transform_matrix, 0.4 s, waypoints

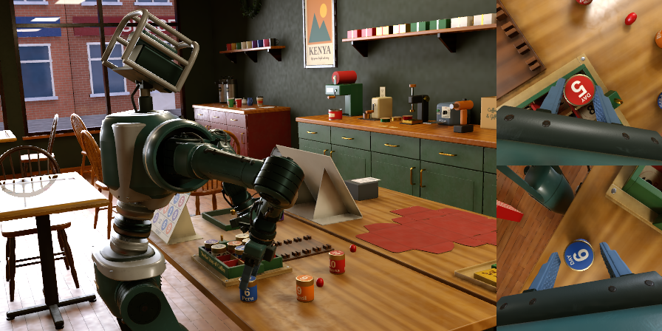R 210 -224 58, -22 23 -95, 70 71 1, 66. L 356 -53 75, 32 -31 -89, -70 -72 -1, 46. Base. Camera -385 -1510 621, 42 89 -18, 90 -44 -4
right matrix: -0.678 0.701 -0.223 0.210 0.660 0.713 0.235 -0.224 0.324 0.012 -0.946 0.058; gripper: 0.066
left matrix: 0.639 -0.698 0.324 0.356 -0.627 -0.716 -0.307 -0.053 0.446 -0.007 -0.895 0.075; gripper: 0.046
base: 0.000 0.000 0.000

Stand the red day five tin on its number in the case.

right matrix: -0.678 0.701 -0.222 0.210 0.661 0.713 0.235 -0.224 0.323 0.012 -0.946 0.057
left matrix: 0.639 -0.698 0.324 0.355 -0.627 -0.716 -0.307 -0.053 0.446 -0.007 -0.895 0.061; gripper: 0.042
